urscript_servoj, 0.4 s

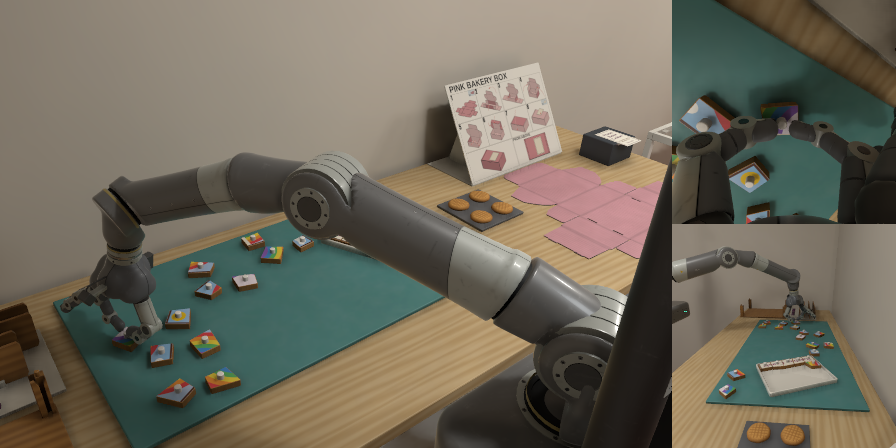R joints -27 66 3 46 -18 71 -17, 748 390 37, 10 13 -99, 90 40 14, 11, tips 0 -19 158, 30 124 157, 0 16 160, -30 123 159. Torso joints 769. Base. Camera -216 596 806, 70 -51 -51, -59 -81 0
servoj([-0.4667, 1.1467, 0.0601, 0.8008, -0.3201, 1.2307, -0.2880])
rq_move(236)
set_thumb([0.000, -0.019, 0.158])
set_index([0.030, 0.124, 0.157])
set_middle([0.000, 0.016, 0.160])
set_ring([-0.030, 0.123, 0.159])
set_torso([0.769])
set_base([0.000, 0.000, 0.0000])

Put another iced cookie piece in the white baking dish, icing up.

servoj([-0.4661, 1.1507, 0.0607, 0.8025, -0.3181, 1.2228, -0.2860])
rq_move(255)
set_thumb([0.000, -0.014, 0.158])
set_middle([0.000, 0.009, 0.160])
set_ring([-0.030, 0.125, 0.157])
set_base([0.000, 0.000, -0.0001])
